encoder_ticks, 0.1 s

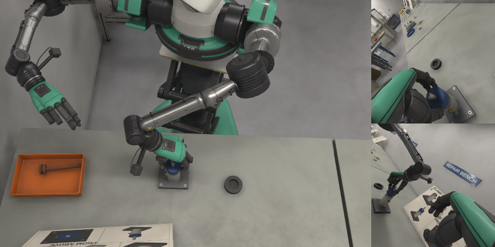R joints 83 79 -63 102 142 -49 -56, 525 -230 245, 29 50 -82, 38 72 57, 34, tips 15 22 124, 24 71 125, 6 71 126, -10 40 66, -22 39 59. L joints 125 4 -123 72 113 -106 157, 514 74 122, -1 -1 -100, 22 -98 1, 40, tips 16 -18 124, 24 -74 125, 6 -72 125, -10 -43 56, -22 -42 51. Torso joints 228. Base. Camera 881 222 1163, -44 -13 -89, -31 95 1
2991,2947,1329,3206,3665,1494,1411,34,15,22,124,24,71,125,6,71,126,-10,40,66,-22,39,59,3469,2093,646,2871,3339,840,3836,40,16,-18,124,24,-74,125,6,-72,125,-10,-43,56,-22,-42,51,228,0,0,2048

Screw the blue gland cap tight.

2991,2947,1329,3207,3665,1494,1411,35,15,21,124,24,71,125,6,72,126,-10,40,66,-21,40,58,3466,2094,645,2873,3337,843,3838,25,22,-64,106,21,-49,118,6,-53,117,-10,-43,56,-22,-42,51,228,0,0,2048
